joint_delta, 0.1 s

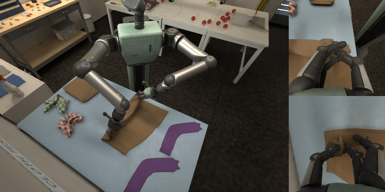R joints 104 25 -130 88 -78 3 7, 561 -308 897, -1 -39 -92, -79 56 -23, 0, tips 0 0 139, 23 49 147, 0 13 150, -23 50 147. L joints 88 31 -97 112 -51 28 130, 352 -52 982, -46 -54 -70, -70 71 -9, 0, tips 0 1 140, 23 14 139, 0 -13 150, -23 11 140. Torso joints 751. Base. Camera 996 -150 1824, -59 12 -80, 19 98 0

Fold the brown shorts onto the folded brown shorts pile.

R485461494466491497504500t500516489i500500500m500474488r500500500 L473524486463514541441500t500485490i500500500m500527488r500500499 B500500500
